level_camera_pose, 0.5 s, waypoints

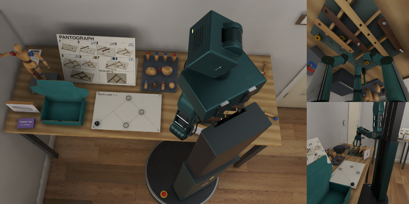R 352 1439 657, -4 99 12, -97 -1 -23, 34, tips 0 -25 153, 22 13 152, -22 13 152. Base. Camera 2328, 0 92 40, 100 0 0
R588860414496599512403499477034t500500500i500500500m500500500 B500500500

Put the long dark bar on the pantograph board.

R591866411500600500410500456034
